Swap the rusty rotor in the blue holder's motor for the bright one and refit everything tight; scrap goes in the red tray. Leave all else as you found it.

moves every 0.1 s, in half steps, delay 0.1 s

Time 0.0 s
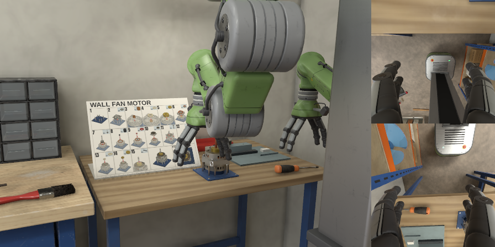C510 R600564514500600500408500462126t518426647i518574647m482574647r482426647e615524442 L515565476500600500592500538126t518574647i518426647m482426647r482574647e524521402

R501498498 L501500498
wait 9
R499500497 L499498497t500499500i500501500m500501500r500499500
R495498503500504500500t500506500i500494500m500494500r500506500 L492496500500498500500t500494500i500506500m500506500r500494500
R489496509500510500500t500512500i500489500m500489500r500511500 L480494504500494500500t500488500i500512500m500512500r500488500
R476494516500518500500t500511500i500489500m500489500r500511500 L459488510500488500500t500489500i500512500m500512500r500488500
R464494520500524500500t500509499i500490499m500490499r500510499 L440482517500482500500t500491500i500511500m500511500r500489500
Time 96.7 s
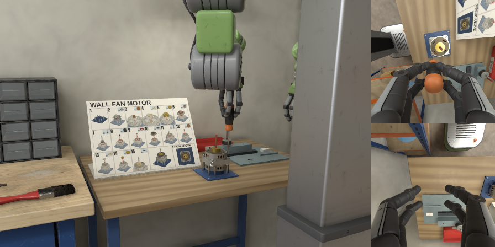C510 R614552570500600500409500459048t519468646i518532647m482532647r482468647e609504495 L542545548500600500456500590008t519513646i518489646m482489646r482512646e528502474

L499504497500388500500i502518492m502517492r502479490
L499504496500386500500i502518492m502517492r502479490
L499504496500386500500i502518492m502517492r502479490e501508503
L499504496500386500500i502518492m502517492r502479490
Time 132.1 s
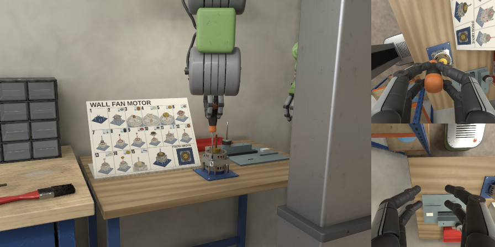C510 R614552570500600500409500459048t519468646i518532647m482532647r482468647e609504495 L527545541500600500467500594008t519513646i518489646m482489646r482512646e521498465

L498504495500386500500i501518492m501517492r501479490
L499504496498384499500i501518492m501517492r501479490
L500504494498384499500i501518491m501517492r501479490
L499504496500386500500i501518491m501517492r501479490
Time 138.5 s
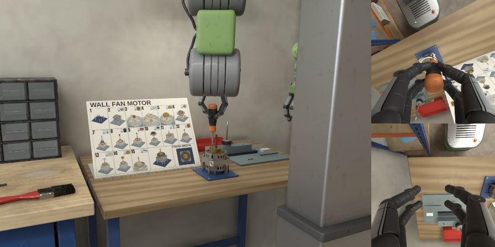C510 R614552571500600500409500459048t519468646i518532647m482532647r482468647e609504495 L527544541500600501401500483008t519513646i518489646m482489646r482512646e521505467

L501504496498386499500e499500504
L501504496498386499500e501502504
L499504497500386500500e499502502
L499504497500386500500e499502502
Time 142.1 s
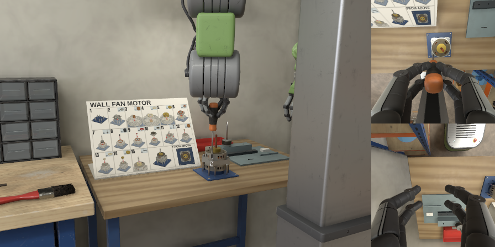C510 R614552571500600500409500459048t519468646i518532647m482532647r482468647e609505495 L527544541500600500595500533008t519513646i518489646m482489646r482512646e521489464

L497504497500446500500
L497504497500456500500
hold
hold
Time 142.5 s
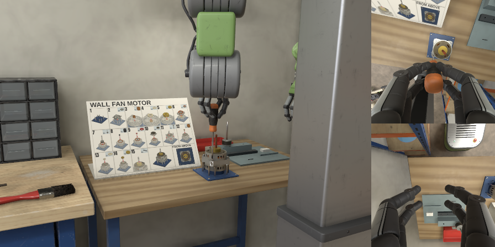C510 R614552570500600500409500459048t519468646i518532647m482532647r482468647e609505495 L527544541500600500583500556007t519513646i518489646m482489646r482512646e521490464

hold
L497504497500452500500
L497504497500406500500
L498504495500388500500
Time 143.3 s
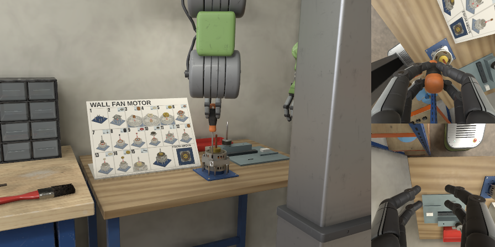C510 R614552570500600500409500459048t519468646i518532647m482532647r482468647e609505495 L527544541500600501492499600007t519513646i518489646m482490646r482512646e521497465

L498504495500384500500
L500504494500386500500
L500504494498386499500
L499504496498386499500
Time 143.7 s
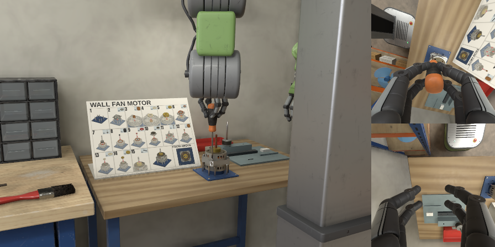C510 R614552570500600500409500459048t519468646i518532647m482532647r482468647e609505495 L527544541500600501421500562007t519513646i518489646m482490646r482512646e521502466

L499504496500386500500e501516504
L499504496500386500500
Re499502502 L499504496500386500500e501502503
L501504496498384499500e499498504
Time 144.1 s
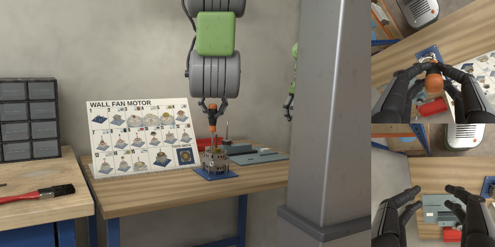C510 R614552570500600500409500459048t519468646i518532647m482532647r482468647e609505495 L527544541500600501401500484007t519513646i518489646m482490646r482512646e521504467

L501504496498384499500e499500504
L499504496500386500500e499504502
L499504496500386500500e499504502
L499504497500386500500e499504502
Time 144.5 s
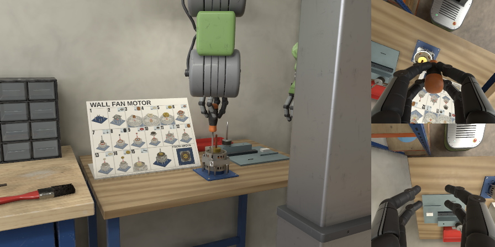C510 R614552570500600500409500459048t519468646i518532647m482532647r482468647e609505495 L527544541500600500446500416007t519513646i518489646m482490646r482512646e521504467

L501504498500386500500e499504504
L501504498500386500500
L499502497500392500500
L499494497500430500500
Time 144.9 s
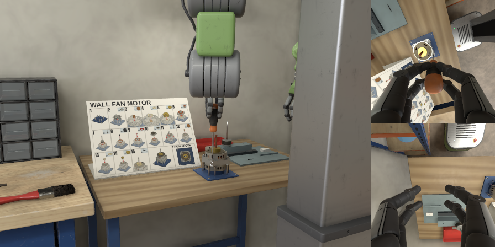C510 R614552570500600500409500459048t519468646i518532647m482532647r482468647e609506495 L527544541500600500525500403007t519513646i518489646m482490646r482512646e521506468

L499486497500480500500
L499486496500540500500
L500492494500588500500
L498496493501608498500
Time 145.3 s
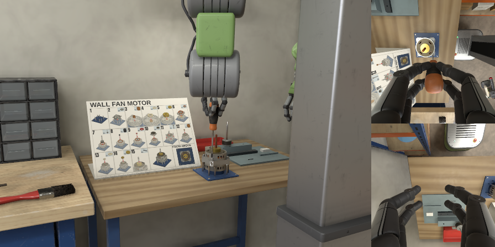C510 R614552571500600500409500459048t519468646i518532647m482532647r482468647e609506495 L527543541500600500523500403007t519513646i518489646m482490646r482512646e521504468

L498498495501612498500
L497498497500612500500
L499498497500612500500
L499498497500612500500
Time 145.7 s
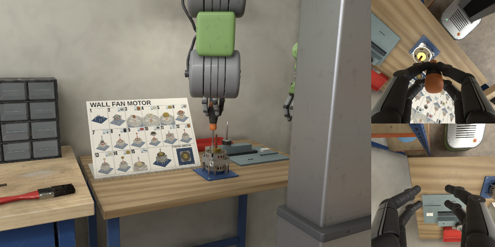C510 R614552570500600500409500459048t519468646i518532647m482532647r482468647e609506495 L527542541500600500444500417007t519513646i518489646m482490646r482512646e521500466

L498500495500610500500
L498498495500610500500
L497498497500612500500e498490499
L497498497500612500500
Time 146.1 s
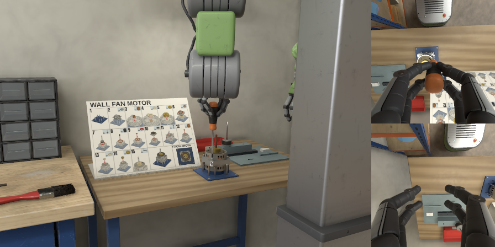C510 R614552571500600500409500459048t519468646i518532647m482532647r482468647e609506495 L527542540500600500401500485007t519513646i518489646m482490646r482512646e521496465

L497498497500612500500e499496502
L498498499500612500500e499502504
Re499500502 L498498499500612500500e500506506
L499498497500612500500
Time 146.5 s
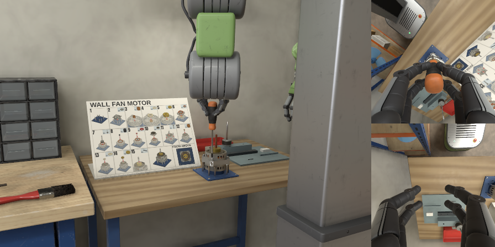C510 R614552571500600500409500459048t519468646i518532647m482532647r482468647e609506495 L527542541500600500423500563007t519513646i518489646m482490646r482512646e521496466

L499498497501612498500
L499498497501612498500
L499498497500612500500
L501498498502612501500
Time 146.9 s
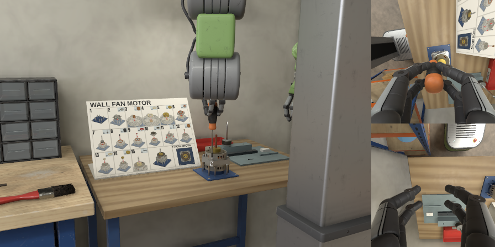C510 R614552571500600500409500459048t519468646i518532647m482532647r482468647e609506495 L527542541500600500494500600007t519513646i518489646m482490646r482512646e521493465

L501498498502612501500
L501498498500612500500
L501498498500610500500
L501500498501598498500
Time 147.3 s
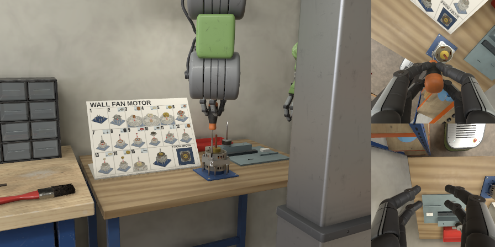C510 R614552571500600500409500459048t519468646i518532647m482532647r482468647e609506495 L527542541499600500570500572007t519513646i518489646m482490646r482512646e521489465

L499502497501580498500
L499508496500546500500
L499512496500510500500
L499510497500472500500t500490496i501517492m501516493r501479490
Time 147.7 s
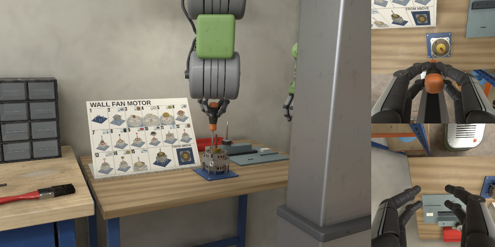C510 R614552571500600500409500459048t519468646i518532647m482532647r482468647e609506495 L527544541500600500595500532007t519513646i518489646m482490646r482512646e521489465

L497504497500446500500
L498504495500456500500
hold
hold
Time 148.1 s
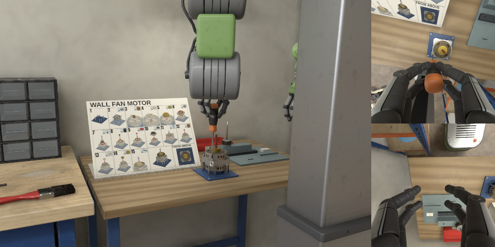C510 R614552570500600500409500459048t519468646i518532647m482532647r482468647e609506495 L527544541500600500583500556007t519512646i518489646m482490646r482512646e521491465

hold
L497504497500452500500
L497504497500406500500
L498504495500388500500
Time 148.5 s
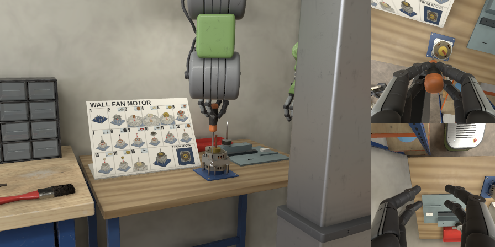C510 R614552570500600500409500459048t519468646i518532647m482532647r482468647e609506495 L527544541500600500568500573007t519512646i518489646m482490646r482512646e521493465

L498504495499386502500
L496504494497386501500
L498504495500386500500
L498504495500386500500
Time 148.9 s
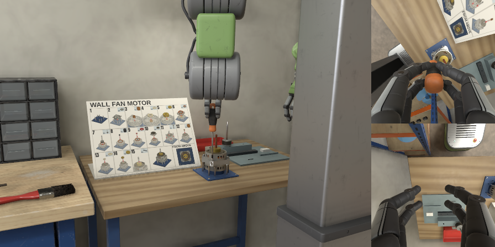C510 R614552570500600500409500459048t519468646i518532647m482532647r482468647e609506495 L527544541500600500493500600007t519512646i518489646m482490646r482512646e521498465

L498504495500386500500
L498504495498384499500
L499504496498384499500
L499504496500386500500
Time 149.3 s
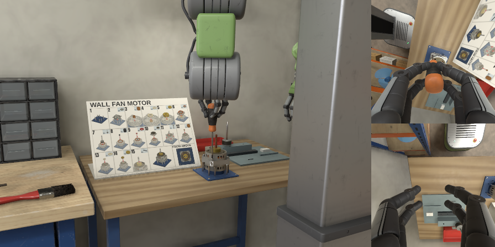C510 R614552570500600500409500459048t519468646i518532647m482532647r482468647e609506495 L527544541500600500421500562007t519512646i518489646m482490646r482512646e521503467

L500504494500386500500e501510503
L500504494498386499500t499490496i501517492m501516493r501479490e499500502
L499504496498386499500i501517492m501516493r501479490e501500504
L499504496500386500500i501517492m501516493r501479490e501504504
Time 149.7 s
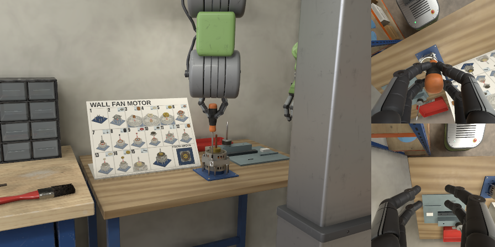C510 R614552570500600500409500459048t519468646i518532647m482532647r482468647e609505495 L527544541500600500401500484007t519512646i518489646m482490646r482512646e521504467

L501504496500384500500i501517492m501516493r501479490e501504504
L501504498500384500500i501517492m501516493r501479490e501504504
L499504497500386500500i501517492m501516493r501479490e501502504
L499504497500386500500i501517492m501516493r501479490e499500504
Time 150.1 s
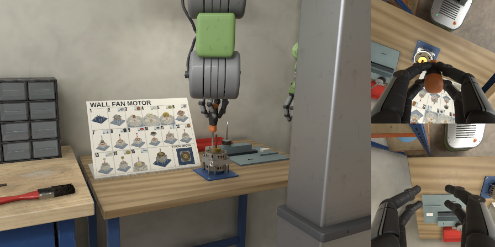C510 R614552570500600500409500459048t519468646i518532647m482532647r482468647e609506495 L527544541500600500445500416007t519512646i518489646m482489646r482512646e521504467

L499504496500386500500i501517492m501516493r501479490e499500504
L499504497500386500500i501517492m501516493r501479490e501506503
L499502497500392500500i501517492m501516493r501479490
L499494497500430500500i501517492m501516493r501479490
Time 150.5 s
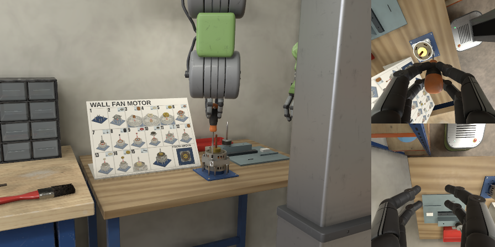C510 R614552570500600500409500459048t519468646i518532647m482532647r482468647e609506495 L527544541500600500524500403007t519512646i518489646m482489646r482512646e521505468

L499486497500480500500i501517492m501516493r501479490
L499486496500540500500i501518492m501517493r501479490
L500492494501588498500i501518492m501517493r501479490
L500498494500608500500i501518492m502517493r501479490
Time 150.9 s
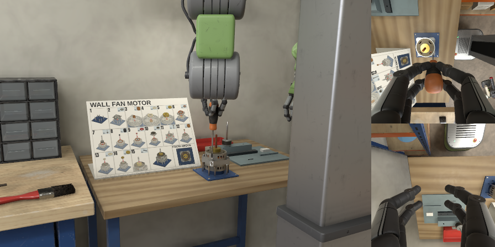C510 R614552571500600500409500459048t519468646i518532647m482532647r482468647e609506495 L527542541500600500522500403007t519512646i518489646m482489646r482512646e521503467

L498498495500612500500i502518491m502517492r501479489
L498498495500612500500i502518491m502517492r501479489
L497498497500612500500i502518492m502517492r502479490
L499498497500612500500i502518492m502517492r502479490
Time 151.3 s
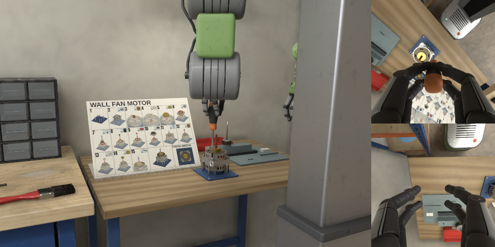C510 R614552570500600500409500459048t519468646i518532647m482532647r482468647e609506495 L527542540500600500443500418007t519512646i518489646m482489646r482512646e521499466

L499498497500612500500i502518492m502517492r502479490
L497498497500610500500i502518491m502517492r502479489e499490502
L497498497500610500500i502518491m502517492r502479489e497498501
L497498497500612500500i502518492m502517492r502479490e499500502
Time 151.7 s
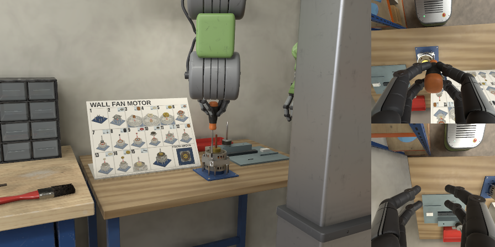C510 R614552571500600500409500459048t519468646i518532647m482532647r482468647e609506495 L527542541500600500401500486007t519512646i518489646m482489646r482512646e521496465

L497498497500612500500i502518492m502517492r502479490e499500502
L499500497500612500500i502518492m502517492r502479490
L499498497500612500500i502518492m502517492r502479490
L499498497500612500500i502518492m502517492r502479490
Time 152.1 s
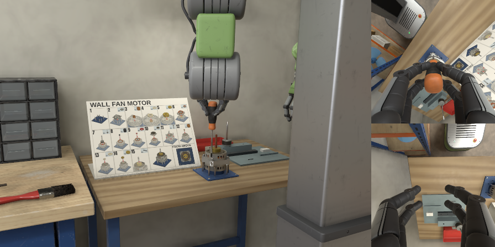C510 R614552571500600500409500459048t519468646i518532647m482532647r482468647e609506495 L527542541500600500423500564007t519512646i518489646m482489646r482512646e521495465

L498498499500612500500i502518492m502517492r502479490
L498498499500612500500i502518491m502517492r502479490
L499498497500612500500i502518491m502517492r502479490
L501498498501612498500i502518491m502517492r502479490
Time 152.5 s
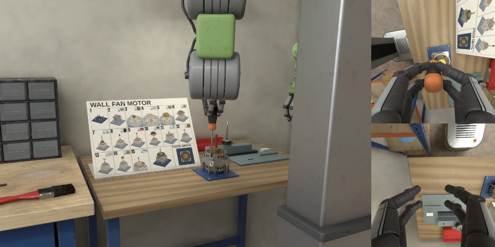C510 R614552571500600500409500459048t519468646i518532647m482532647r482468647e609506495 L527542541500600500495500600007t519512646i518489646m482489646r482512646e521490465

L501498498501612498500i502518492m502517492r502479490
L499498497500612500500i502518492m502517492r502479490
L499496497502610501500i502518492m502517492r502479490
L501500498503598499500t499491496i502518492m502517492r502479490
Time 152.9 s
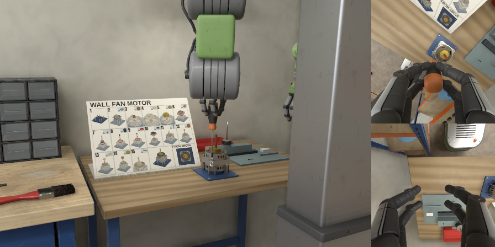C510 R614552571500600500409500459048t519468646i518532647m482532647r482468647e609506495 L527542541500600500570501571007t519512646i518489646m482489646r482512646e521488465

L501504496500580500500i502518491m502517492r502479490
L499510496500546500500i502518491m502517492r502479490
L499512496500512500500i502518491m502517492r502479490
L499508497500472500500i502518492m502517492r502479490
